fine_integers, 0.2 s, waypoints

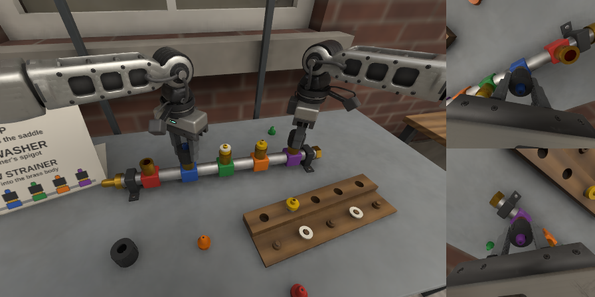R 531 -244 920, 0 -1 -100, -88 48 0, 40. L 497 57 920, 0 0 -100, 56 83 0, 40. Base. Camera 125 -7 1249, 76 -6 -65, -8 -100 0
53146,-24434,92019,15948,-27003,126,3986,49726,5660,92030,9205,30030,24,3996,0,0,0

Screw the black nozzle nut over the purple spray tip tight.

53137,-24480,92019,15870,-27042,118,3387,49631,5624,92030,9161,30049,25,3406,1,12,4
